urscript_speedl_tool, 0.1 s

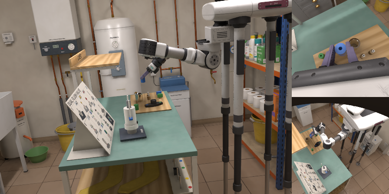R -58 377 1803, -74 66 16, 21 -1 98, 29. Base. Camera 572, -3 28 96, 100 10 0

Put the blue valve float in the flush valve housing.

speedl(in_tool([0.082, -0.228, -0.008, 0.30, 0.06, -0.22]), a=5)
rq_move(197)
set_base([0.000, 0.000, 0.00])
